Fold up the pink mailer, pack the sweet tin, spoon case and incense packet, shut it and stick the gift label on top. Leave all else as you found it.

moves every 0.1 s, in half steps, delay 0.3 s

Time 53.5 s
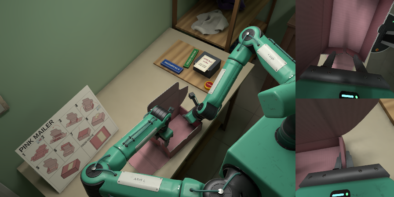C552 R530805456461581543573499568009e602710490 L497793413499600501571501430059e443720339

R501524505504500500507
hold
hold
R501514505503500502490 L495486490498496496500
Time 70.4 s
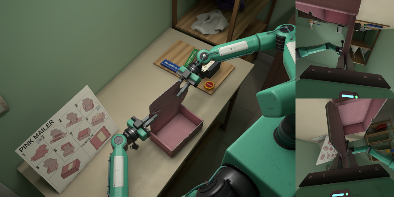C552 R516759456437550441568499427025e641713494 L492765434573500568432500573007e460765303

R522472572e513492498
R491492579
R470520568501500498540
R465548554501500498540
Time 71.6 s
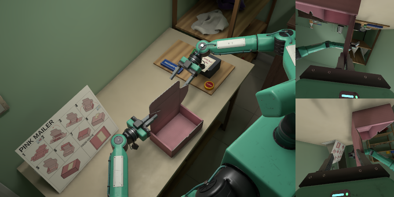C552 R521769479437551441568500427075e645719493 L492765434574500568432500574007e460764303

R462498428e461500507
R440500440e434502509
R442498460500498500460
R466498475500500500460
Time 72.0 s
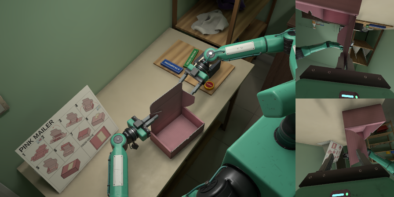C552 R526769465436551442567500426075e651717493 L493765433576500565435500576007e460765304

R488498481500502500460
R497498482500502500460
R499498486500500500471
R499498490
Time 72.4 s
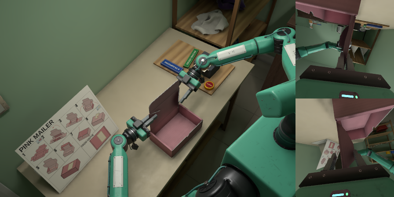C552 R516769456437551441568500427045e640717494 L492765434573500568432500573007e460764303

R496488495 L502488504
R499468495 L502470504
R499464495 L505464503
R499478495
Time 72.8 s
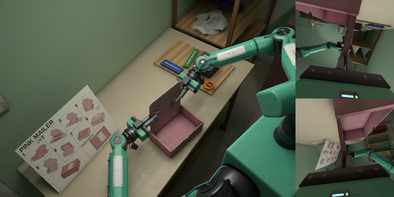C552 R516769454438551441569499427008e639716494 L492765433575500567433500575007e460764303

hold
L502498504
hold
B502496503
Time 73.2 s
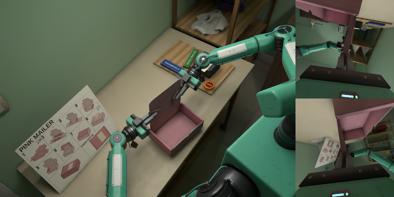C552 R516764454438551441569499427008e640714494 L492760433574500567433500574007e459763303

B508485510
B516472520
B521463526
B521462526
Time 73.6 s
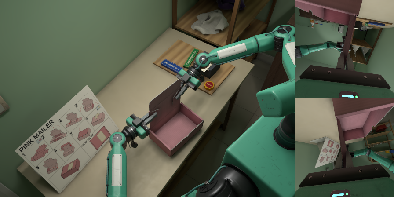C552 R515764454438551441569499428008e640714495 L492760433574500567433500574007e459763303

R499498497 B516470520
B508485511
hold
hold
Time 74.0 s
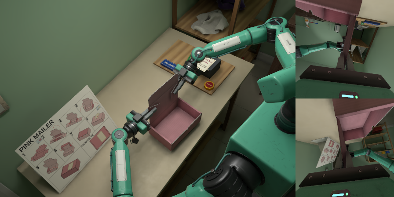C552 R513764464442551436574499432008e634714512 L491761442570500572428500570007e467763309

hold
R499500502499502502500
hold
hold
